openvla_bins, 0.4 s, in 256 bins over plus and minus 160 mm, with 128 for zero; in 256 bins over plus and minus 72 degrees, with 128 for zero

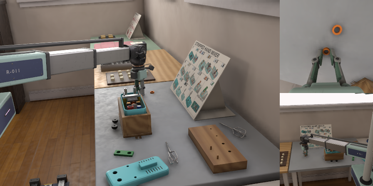R 1 -2 1521, 5 93 36, 69 22 -68, 22. Base. Camera 562, -5 -93 -36

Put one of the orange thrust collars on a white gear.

127 115 121 128 128 128 37 128 128 128
